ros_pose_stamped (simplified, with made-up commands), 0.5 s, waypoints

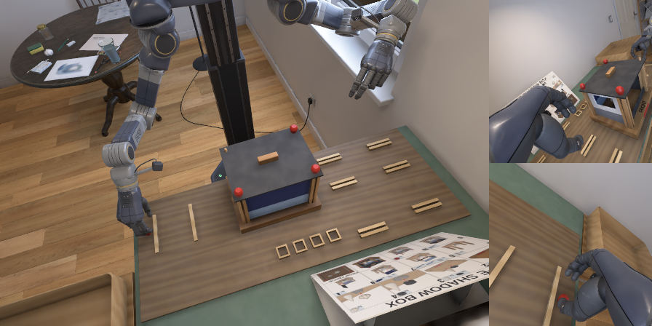R 503 -414 944, 0 0 -100, 98 -21 0, 38, tips 14 21 124, 24 73 125, 7 73 125, -10 40 66, -21 39 60. L 414 297 1156, 13 -39 -91, -76 55 -34, 38, tips 15 -20 124, 24 -73 125, 6 -74 126, -10 -40 66, -22 -39 60. Base. Camera 953 -127 1708, -59 7 -80, 27 95 -12
right_pose: {position: {x: 0.5029, y: -0.4137, z: 0.9436}, orientation: {x: -0.779, y: -0.628, z: -0.001, w: 0.001}}
right_gripper: {position: 0.0379}
right_thumb: {thumb_x: 0.0144, thumb_y: 0.0205, thumb_z: 0.1240}
right_index: {index_x: 0.0236, index_y: 0.0734, index_z: 0.1253}
right_middle: {middle_x: 0.0066, middle_y: 0.0735, middle_z: 0.1253}
right_ring: {ring_x: -0.0098, ring_y: 0.0399, ring_z: 0.0662}
right_little: {little_x: -0.0215, little_y: 0.0389, little_z: 0.0599}
left_pose: {position: {x: 0.4137, y: 0.2970, z: 1.1565}, orientation: {x: 0.428, y: -0.879, z: 0.209, w: 0.027}}
left_gripper: {position: 0.0382}
left_thumb: {thumb_x: 0.0148, thumb_y: -0.0204, thumb_z: 0.1240}
left_index: {index_x: 0.0241, index_y: -0.0735, index_z: 0.1253}
left_middle: {middle_x: 0.0064, middle_y: -0.0737, middle_z: 0.1258}
left_ring: {ring_x: -0.0099, ring_y: -0.0399, ring_z: 0.0660}
left_little: {little_x: -0.0215, little_y: -0.0391, little_z: 0.0597}
base: {forward: 0.0000, left: 0.0000, turn_left: 0.000}

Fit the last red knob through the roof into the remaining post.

right_pose: {position: {x: 0.4947, y: -0.4464, z: 0.9046}, orientation: {x: -0.796, y: -0.605, z: 0.000, w: 0.002}}
right_gripper: {position: 0.0375}
right_thumb: {thumb_x: 0.0146, thumb_y: 0.0213, thumb_z: 0.1241}
right_index: {index_x: 0.0236, index_y: 0.0736, index_z: 0.1253}
right_middle: {middle_x: 0.0067, middle_y: 0.0735, middle_z: 0.1253}
right_ring: {ring_x: -0.0099, ring_y: 0.0400, ring_z: 0.0657}
right_little: {little_x: -0.0216, little_y: 0.0388, little_z: 0.0595}
left_pose: {position: {x: 0.4137, y: 0.2969, z: 1.1564}, orientation: {x: 0.428, y: -0.879, z: 0.209, w: 0.027}}
left_gripper: {position: 0.0383}
left_thumb: {thumb_x: 0.0150, thumb_y: -0.0202, thumb_z: 0.1240}
left_index: {index_x: 0.0241, index_y: -0.0736, index_z: 0.1253}
left_middle: {middle_x: 0.0063, middle_y: -0.0737, middle_z: 0.1258}
left_ring: {ring_x: -0.0099, ring_y: -0.0399, ring_z: 0.0661}
left_little: {little_x: -0.0214, little_y: -0.0391, little_z: 0.0590}
base: {forward: -0.0002, left: -0.0002, turn_left: 0.000}
